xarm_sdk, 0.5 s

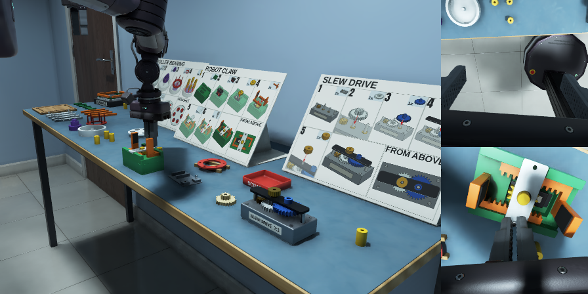R 460 78 70, 0 0 -100, -55 84 0, 5. L 348 376 383, 0 0 -100, 0 -100 0, 110. Base. Camera 82 -943 375, 49 82 -29, 86 -51 0
right.set_servo_cartesian([459.5, 77.5, 70.1, -179.8, 0.2, -146.9])
right.set_gripper_position(38)
left.set_servo_cartesian([348.1, 376.4, 383.1, 179.9, 0.1, 0.0])
left.set_gripper_position(850)
base.move(0.0, 0.0, 0.0)

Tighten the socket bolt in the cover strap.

right.set_servo_cartesian([458.3, 76.5, 69.2, -180.0, -0.2, -175.8])
right.set_gripper_position(156)
left.set_servo_cartesian([348.1, 376.2, 382.8, 179.9, 0.1, 0.0])
